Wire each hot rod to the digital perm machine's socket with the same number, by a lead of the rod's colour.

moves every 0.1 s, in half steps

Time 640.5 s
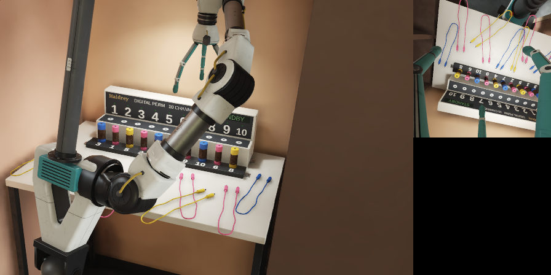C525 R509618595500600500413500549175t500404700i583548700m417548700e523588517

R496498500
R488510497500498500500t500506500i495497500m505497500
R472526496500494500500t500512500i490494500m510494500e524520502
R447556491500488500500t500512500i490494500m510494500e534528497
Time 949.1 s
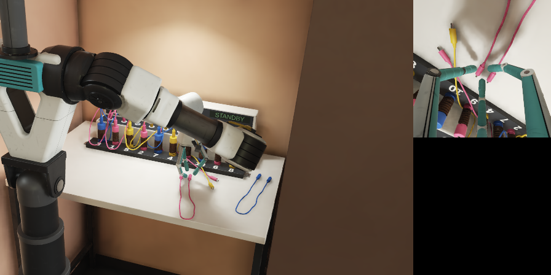C525 R503706609505598520401503512027t500481699i517510699m483510699e536630511

hold
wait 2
R496506500500498500500
R496516500
R496532500500494500500
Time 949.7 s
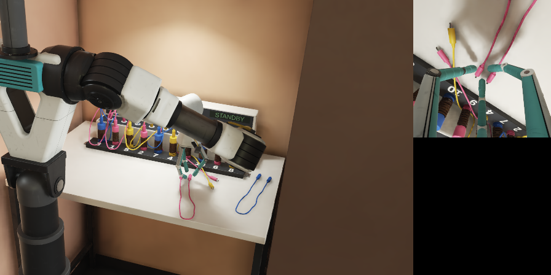C525 R503708610505598520401503511027t500481699i517510699m483510699e535630511

R498542500500494500500
R498540500500492500500
R498532500t500502500i498499500m502499500
Rt500504500m504498500
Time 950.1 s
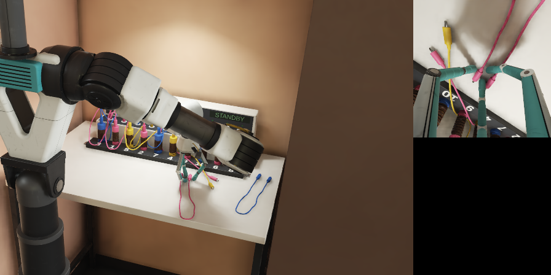C525 R503712610504598520400503508023t500481699i513508696m483510699e534632511

R498524500i502500503
R496524500i503500504m504498500
Rt500503501m504498500
Ri502500503m504497500
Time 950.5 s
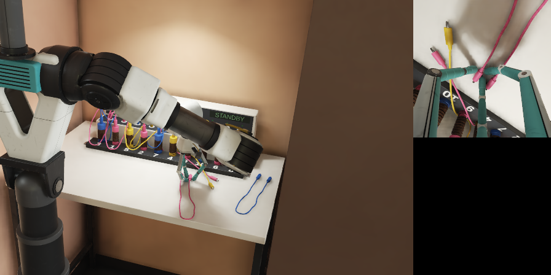C525 R503712610505598521400504507015t500483699i508506697m488507700e534632511

Rt500503501i502499503m504497500
Rt500499501m499500500
Ri501499503
Ri501499502
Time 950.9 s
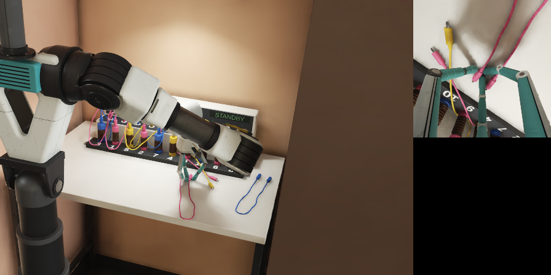C525 R503712610506598521400504507013t500483699i507505697m489507700e534632511

Ri500499502
Rt500509497i493495497m514492494
Rt500520493i481488490m527484487
Rt500529488i471482482m535479480
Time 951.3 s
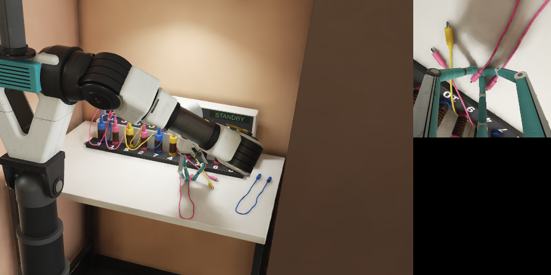C525 R504713610506598521400504508006t500485697i503503696m494505697e534632511

Ri472482484m532480482
hold
Rt500526490
hold
R492518497
R492512497
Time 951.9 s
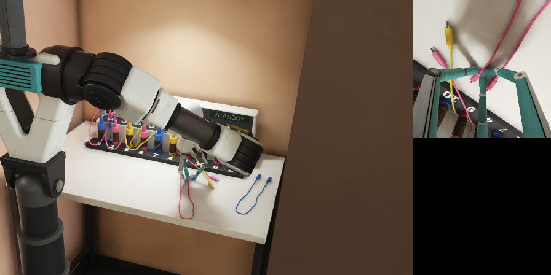C525 R504713610505598521400504508004t500486697i502503696m495504697e534632511

R492502497
R492482497
R492464497
R494454499
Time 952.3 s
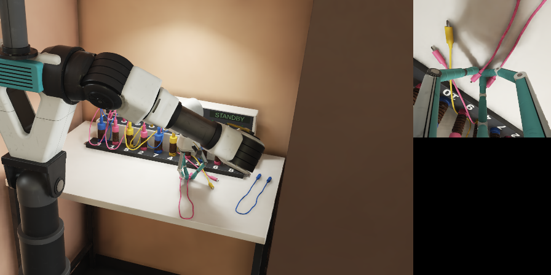C525 R503710610504598520400503507004t500486697i502503696m495505697e535631511

R496458498t500519494i481487490m523485488
R496474498t500517495i483488491m521486489
hold
Rt500518494
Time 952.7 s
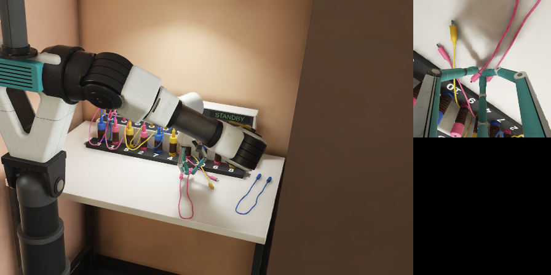C525 R503706610504598520400503507005t500485697i503503696m495505697e536629511

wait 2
R498480498502516502500
R498458498503538506500
R498424498509572513500
R498398500513600517500
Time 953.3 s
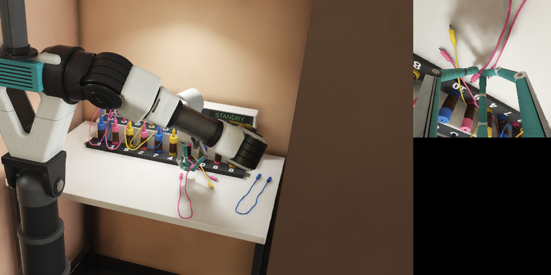C525 R503701610505598521403499525005t500485697i503503696m495505697e536629511

R506386504514620521500
R517388513516628523500t500521492i479486489m524484487
R536404525518630526500t500524491i476484487m527482485
R553422537520630528500t500527489i472482484m531480482
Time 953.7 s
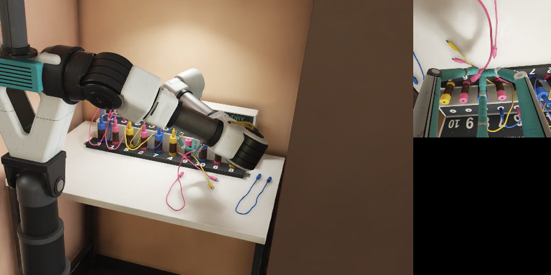C525 R506683612509596526444483581004t500485697i502503696m495505697e536629511

R572442550522630530500
R587456560523630532500
R599466567523630532500
R602470569525628532500
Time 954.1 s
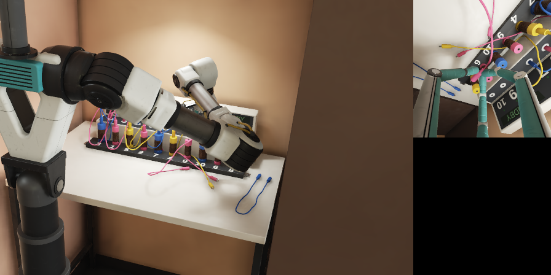C525 R520674622512595530518468593004t500486697i502503696m495505697e533632516

R602472571527628534500
R598474569529624535500e470522548
R581478563531614533500
R560484553538600529500
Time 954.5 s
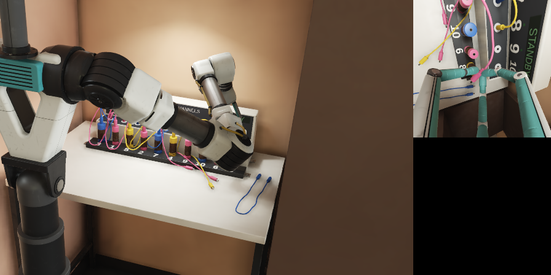C525 R537670634516593534580468550004t500486697i502503696m495505697e528636524

R525496536558574521500e482548452
R500504522579554513500
R481510510598536506500
R469512509610528507500
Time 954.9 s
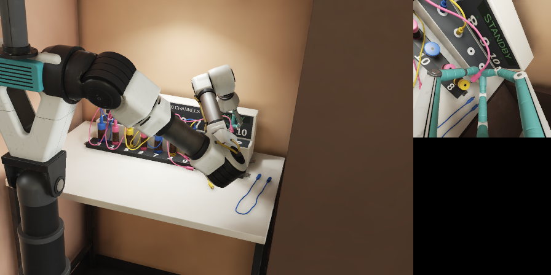C525 R541669642523576561595468504004t500486697i502503696m495505697e523647512

R465518513612522508500
R466526519605516511500
R472536524588510510500
R483546535558506505500
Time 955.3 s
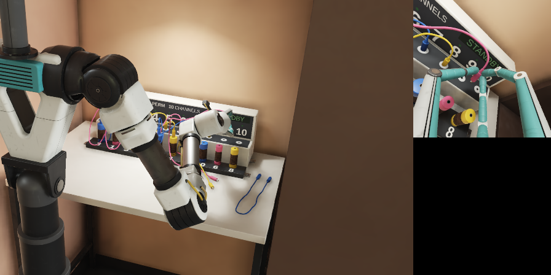C525 R537670647528531591596481477004t500486697i502503696m495505697e496670495

R492550543
R500542542
R503530530t500526490i474483485m529480483
R501516516t500518494i483488491m520485490
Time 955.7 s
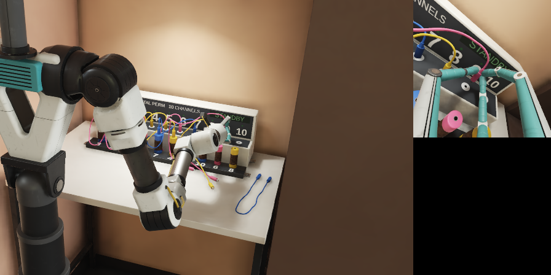C525 R536677653529520594595485474004t500486697i502503696m495505697e484675501

hold
hold
hold
R498496498
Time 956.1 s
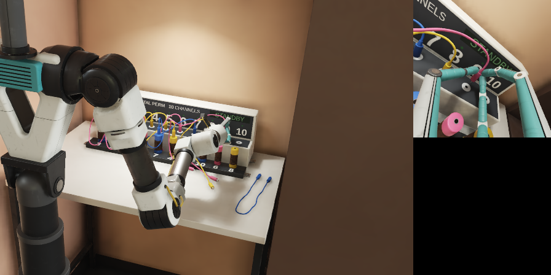C525 R537678655529519594595485474005t500485697i502503696m495505698e483675502

hold
hold
R496504498
R496512498500500498500
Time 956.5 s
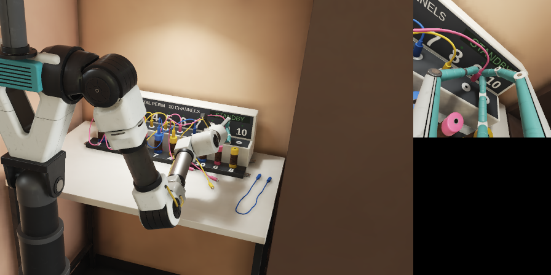C525 R537679655529519594595485474005t500485697i502503696m495505698e483675502

R496522498
R498526498
R498526500500500498500
R498524498
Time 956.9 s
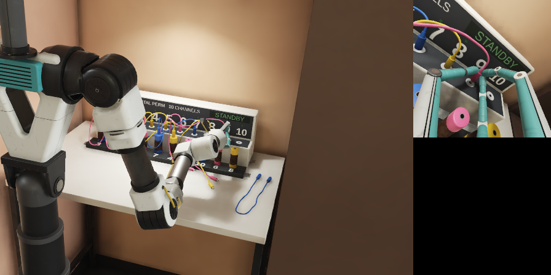C525 R537683655529519594595484474005t500485697i502503696m495505698e481676503

R496518500
R498516498
Rt500522492i479486488m523483487
Rt500525491i475484486m526481485
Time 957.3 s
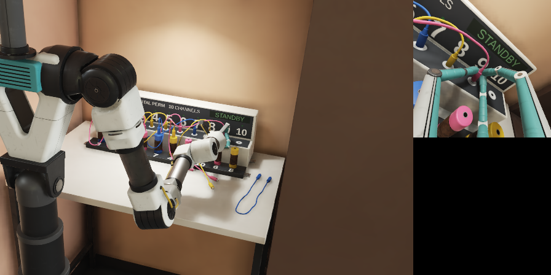C525 R536685655529518594595483474004t500486697i504503696m496505698e480676503

Rt500527489i471482483m528479482
hold
hold
R502512496t500534485i463478476m537474475
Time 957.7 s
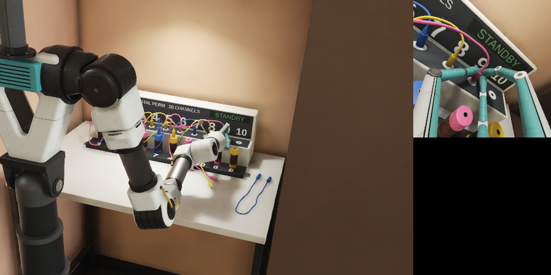C525 R537685655529518594595483474004t500486697i503503696m496505697e480676503

R506518497t500536483i461476474m538473473
R506524497i461476473m539472472
R506528497t500536483
R504532496
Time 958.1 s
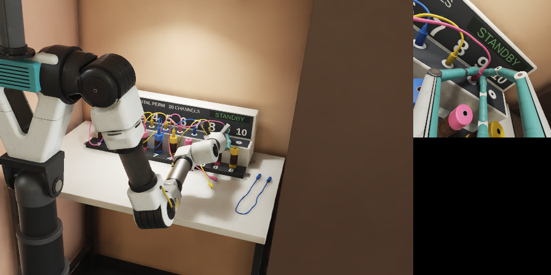C525 R537685655529517594595483474004t500487697i503504696m496505697e480676503

R502534496
Rt500535484m540474471
hold
hold
R504514498t500533485i462476475m538474473
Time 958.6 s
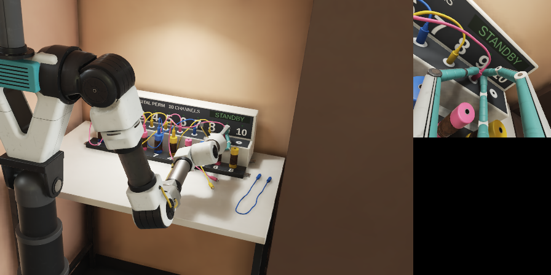C525 R537686655529517594595483474004t500487697i503504696m497505697e480676504

R504502498t500525490i472482483m529481482
R504500498t500509497i490494495m510493495
Rt500499500i501500500m500501500
Ri501501500m500501500
